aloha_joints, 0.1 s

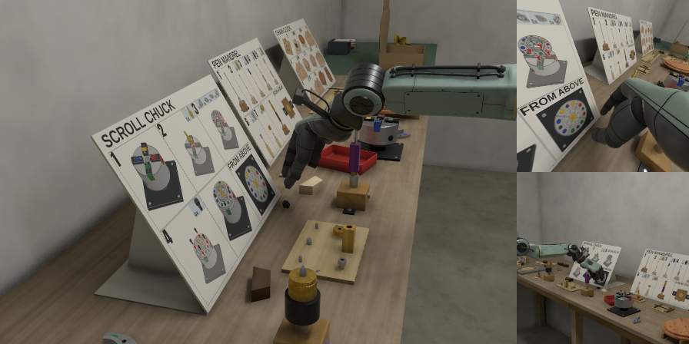R joints 24 25 62 -29 -52 84, 700 -340 74, 43 2 -90, 3 -100 0, 19, tips 19 29 149, 20 83 150, 8 53 89, -14 49 80. Torso joints 785. Base. Camera 768 598 468, -1 -92 -38, -100 2 -2
[0.418, 0.441, 1.078, -0.515, -0.916, 1.465, 0.17, 0.019, 0.029, 0.149, 0.020, 0.083, 0.150, 0.008, 0.053, 0.089, -0.014, 0.049, 0.080, 0.785, 0.000, 0.000, 0.000]

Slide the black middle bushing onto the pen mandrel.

[0.414, 0.455, 1.003, -0.545, -0.862, 1.514, 0.17, 0.019, 0.029, 0.149, 0.020, 0.083, 0.150, 0.008, 0.053, 0.089, -0.014, 0.049, 0.080, 0.785, 0.000, 0.000, 0.000]
